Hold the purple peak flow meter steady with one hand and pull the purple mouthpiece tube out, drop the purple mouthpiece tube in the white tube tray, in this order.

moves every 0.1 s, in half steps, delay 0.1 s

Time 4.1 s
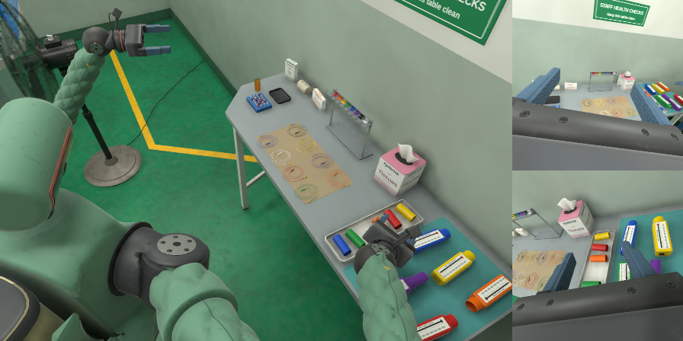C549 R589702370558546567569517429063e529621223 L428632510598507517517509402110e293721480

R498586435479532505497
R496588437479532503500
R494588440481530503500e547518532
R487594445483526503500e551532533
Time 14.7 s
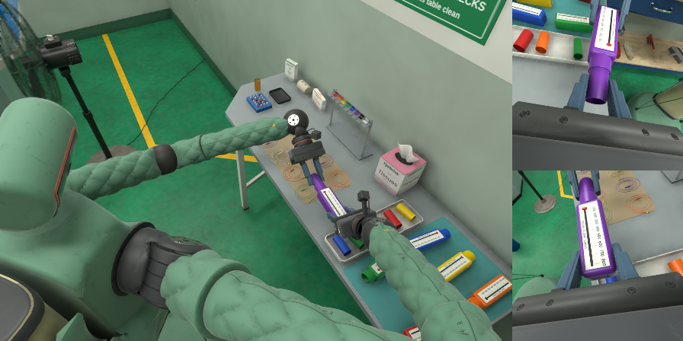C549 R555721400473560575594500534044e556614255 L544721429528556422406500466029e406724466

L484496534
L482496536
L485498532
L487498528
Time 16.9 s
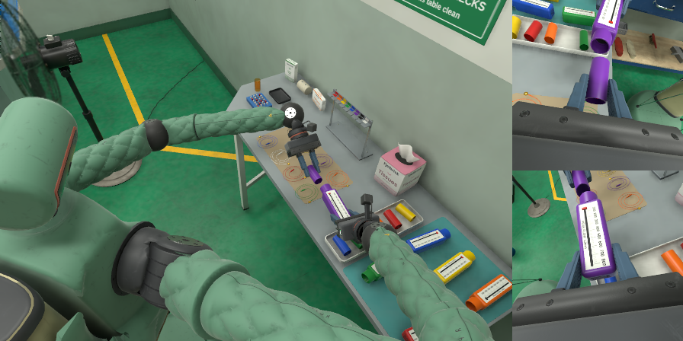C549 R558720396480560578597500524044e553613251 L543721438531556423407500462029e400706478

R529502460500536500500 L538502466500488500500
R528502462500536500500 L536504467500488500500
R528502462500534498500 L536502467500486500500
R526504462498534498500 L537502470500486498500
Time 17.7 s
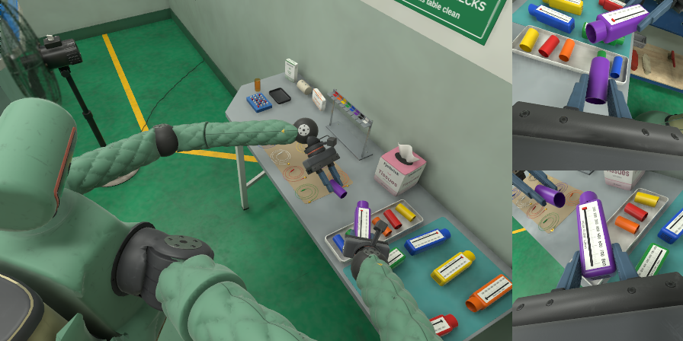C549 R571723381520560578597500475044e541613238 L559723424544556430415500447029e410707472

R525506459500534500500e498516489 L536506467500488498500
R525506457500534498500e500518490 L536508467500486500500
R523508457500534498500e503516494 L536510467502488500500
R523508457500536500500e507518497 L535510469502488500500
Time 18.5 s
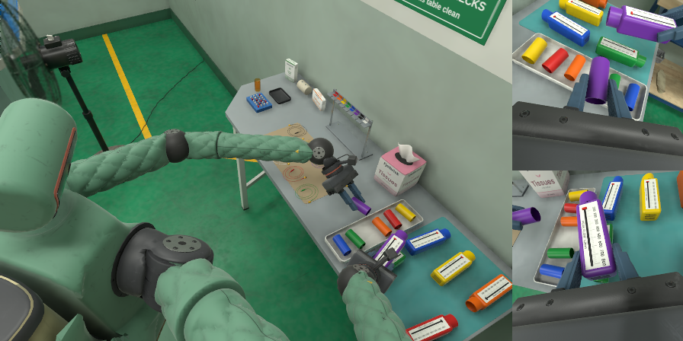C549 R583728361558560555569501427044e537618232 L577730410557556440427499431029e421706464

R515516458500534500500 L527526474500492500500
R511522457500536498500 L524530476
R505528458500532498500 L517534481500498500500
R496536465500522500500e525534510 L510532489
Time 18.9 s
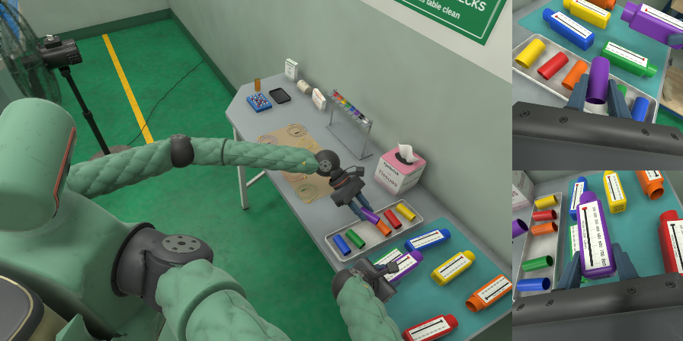C549 R586732353569560540550500414044e540621232 L583735405560556443431500428029e426708458

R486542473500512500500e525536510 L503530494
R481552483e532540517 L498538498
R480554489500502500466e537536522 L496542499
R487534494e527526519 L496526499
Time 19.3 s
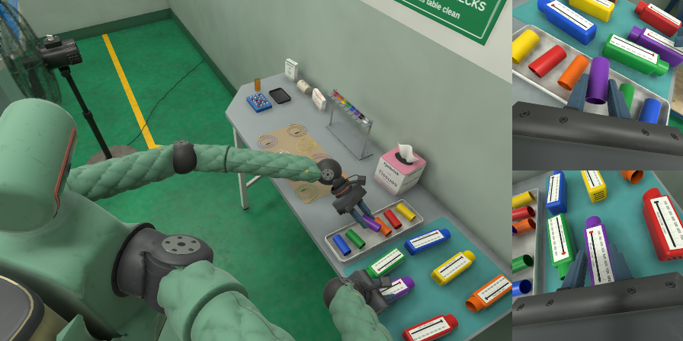C549 R585743346574560530538500407034e544628233 L586744403560556443431500427029e427712455

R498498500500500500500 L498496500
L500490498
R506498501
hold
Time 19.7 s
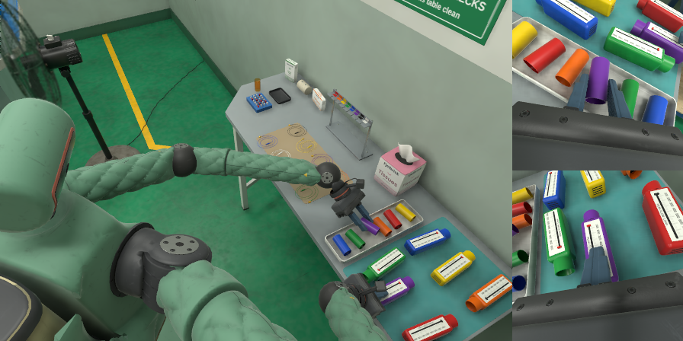C549 R584745346575558530537500407000e545630234 L586747403560556443431500427029e427714454

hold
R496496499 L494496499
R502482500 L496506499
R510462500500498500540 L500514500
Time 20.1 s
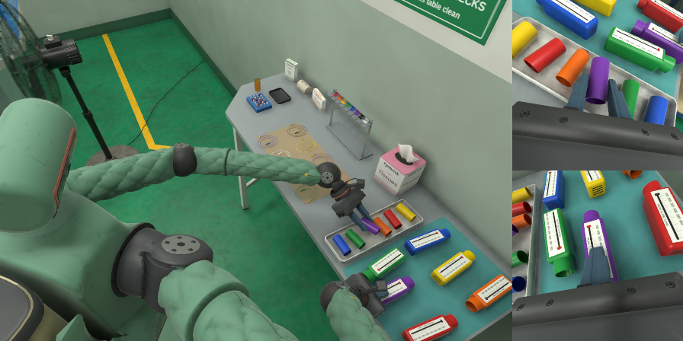C549 R584745346575559530537500407000e545629234 L586747403560556443431500427029e427714454

R515440492500490500540e461458479 L500514500
R519426485500480502540e436438469 L496510499
R515426470500474502540e421428465 L494506499
R511436459500472502540e418432468 L496502499
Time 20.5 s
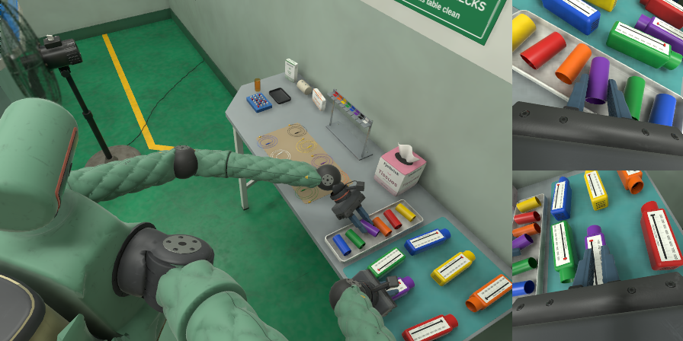C549 R587736345573559534542500409012e535620229 L586750403560556443431500427029e427716453

R508452461500476502540e433450477
R505472470500484500540
R503488484500494500528
hold
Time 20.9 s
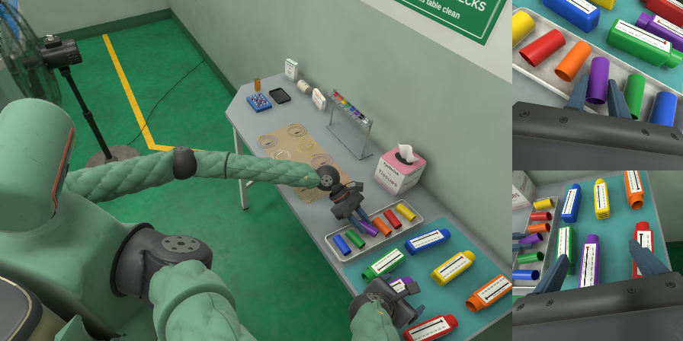C549 R590724337565560547558500419102e519608223 L586751403560556443431500427029e427716453

L498496500
R496496499 L496496499
hold
hold
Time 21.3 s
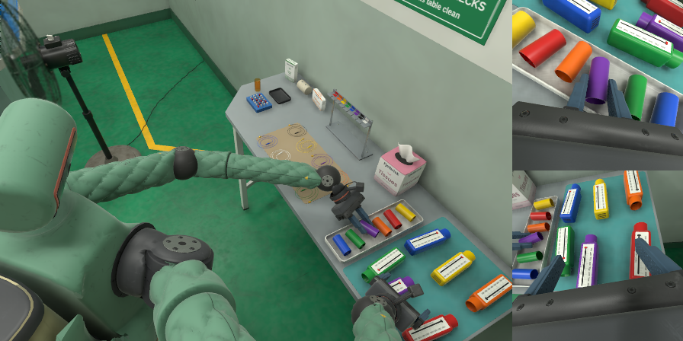C549 R590724337564561547559500419110e518607222 L586752403560556443431500427029e427716453

R496496499
hold
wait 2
L498496498500500498515
L498496498500500498509
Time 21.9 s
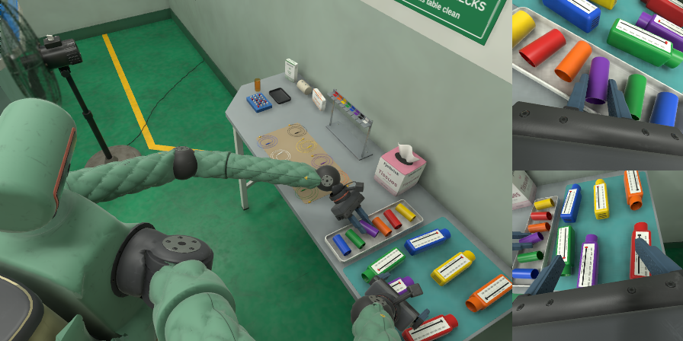C549 R590724337564561547559500419110e518607222 L586752403560556443431500427029e427716453

hold
hold
L496490499
L494480501
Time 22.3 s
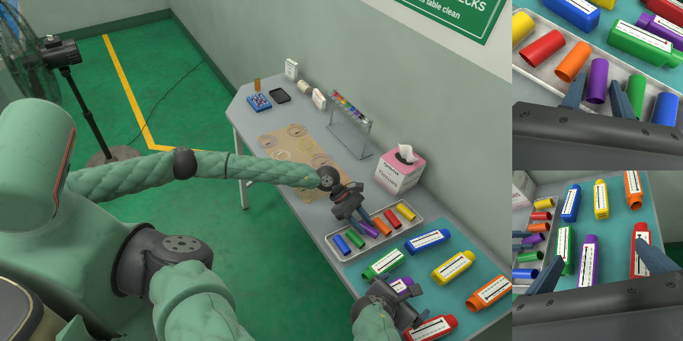C549 R590724337564561547559500419110e518607222 L586752403561555443431500427038e427716453

L491462505
R496496499 L486440510
L482428513500500500514
L477424517
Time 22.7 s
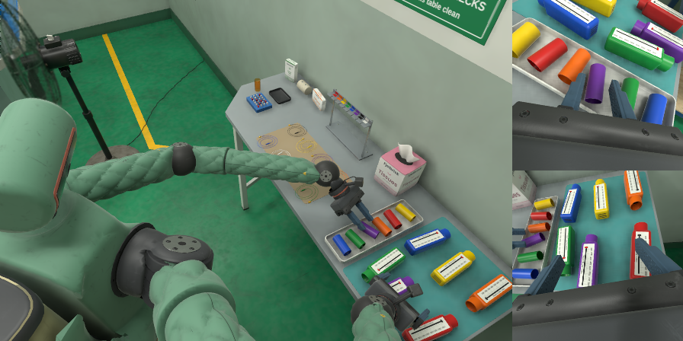C549 R590724337564561547559500419110e518607222 L584744404561555443432500427038e426713456

L474428520500500500540
L470430525500500500540
L472442524500500500540
L479460517500500500532
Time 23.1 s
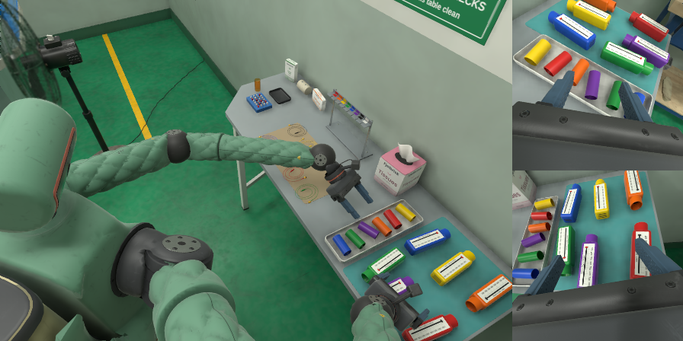C549 R590724337564561547559500419110e518607222 L579729409561556443432500427078e421705464

L487476506
hold
hold
hold
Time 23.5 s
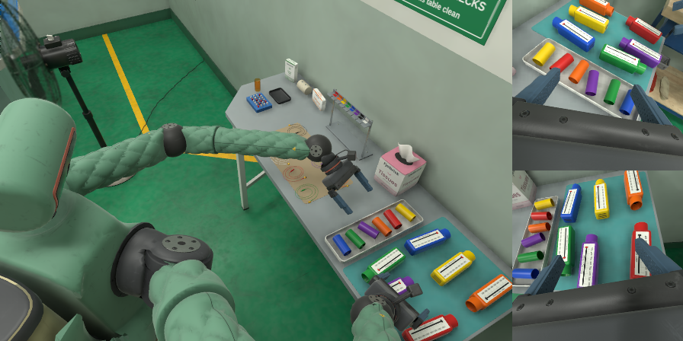C549 R590724337564561547559500419110e518607222 L577724411561556443432500427110e419702467

hold
hold
hold
L496496499
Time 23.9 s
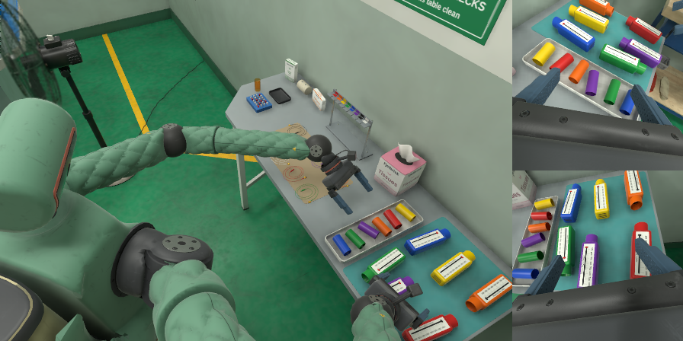C549 R590724337564561547559500419110e518607222 L577724411561556443432500427110e419702467

hold
hold
hold
hold
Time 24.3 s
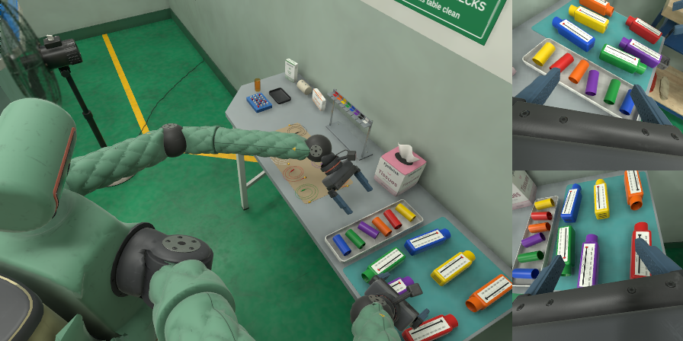C549 R590724337564561547559500419110e518607222 L577724411561556443432500427110e419702467

done
